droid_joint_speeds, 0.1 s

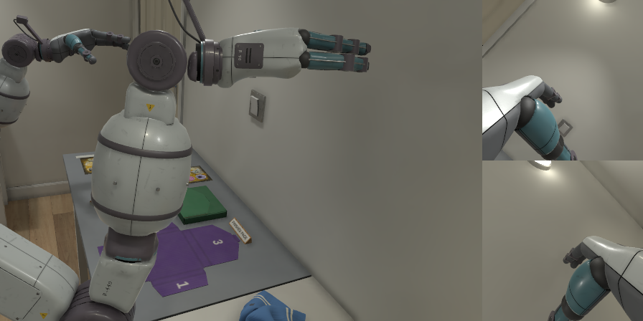R joints 65 29 18 125 0 -81 84, 705 -546 620, 99 5 -13, 8 -97 21, 119, tips 21 -14 152, 30 130 154, 6 130 155. L joints 49 30 5 135 48 -58 80, 661 177 505, 43 -89 -12, -88 -39 -26, 119, tips 21 13 152, 30 -130 154, 6 -130 154. Torso joints 464. Base. Camera 190 -961 713, 61 68 -40, 77 -63 9

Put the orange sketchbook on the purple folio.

[0.00, -0.01, -0.02, -0.03, -0.01, 0.03, 0.00, 0.00, 0.000, 0.000, 0.000, 0.000, 0.000, 0.000, 0.000, 0.000, 0.000, 0.01, -0.01, -0.02, -0.03, -0.01, 0.01, -0.01, 0.00, 0.000, 0.000, 0.000, 0.000, 0.000, 0.000, 0.000, 0.000, 0.000, 0.000, -0.162, -0.009, -0.50]
